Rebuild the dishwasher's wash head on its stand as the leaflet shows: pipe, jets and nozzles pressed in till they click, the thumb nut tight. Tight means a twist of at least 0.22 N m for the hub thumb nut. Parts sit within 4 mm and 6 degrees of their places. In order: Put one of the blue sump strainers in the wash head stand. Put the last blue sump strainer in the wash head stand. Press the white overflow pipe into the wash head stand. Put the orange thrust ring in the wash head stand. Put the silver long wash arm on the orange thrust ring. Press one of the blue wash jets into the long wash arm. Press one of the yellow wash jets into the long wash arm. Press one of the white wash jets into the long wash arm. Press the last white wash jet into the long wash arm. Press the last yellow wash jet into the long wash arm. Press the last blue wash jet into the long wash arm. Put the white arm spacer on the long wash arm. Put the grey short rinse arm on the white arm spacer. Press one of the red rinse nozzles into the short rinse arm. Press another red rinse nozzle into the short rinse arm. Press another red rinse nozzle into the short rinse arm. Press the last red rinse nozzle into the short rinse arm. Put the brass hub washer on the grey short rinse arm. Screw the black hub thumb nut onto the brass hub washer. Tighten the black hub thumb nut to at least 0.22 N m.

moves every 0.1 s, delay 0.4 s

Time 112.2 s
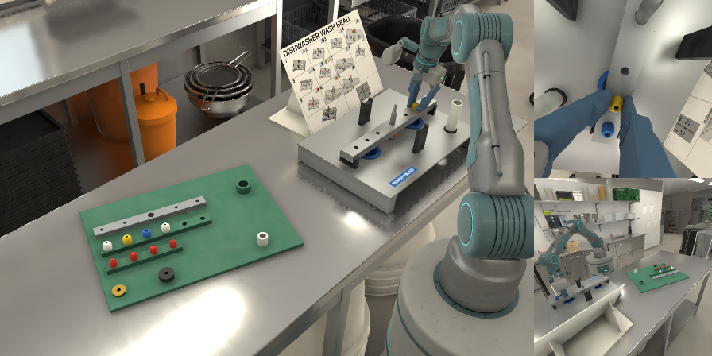C540 R616730614493599508431489571020e616629521

R499495499
hold
R500495498
hold
hold
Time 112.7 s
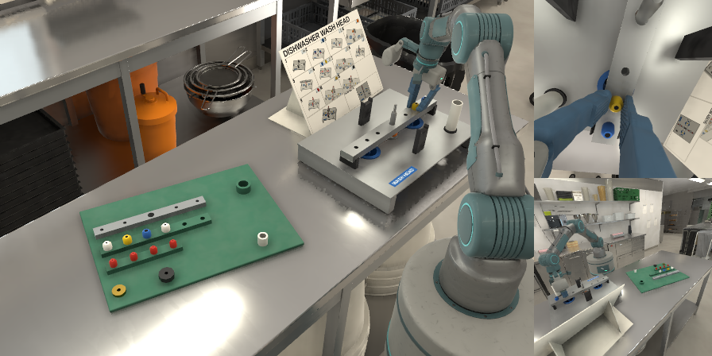C540 R616730614493599508431489571020e616629521

hold
R500499498
R500500498500500500514
R499500498500500500513
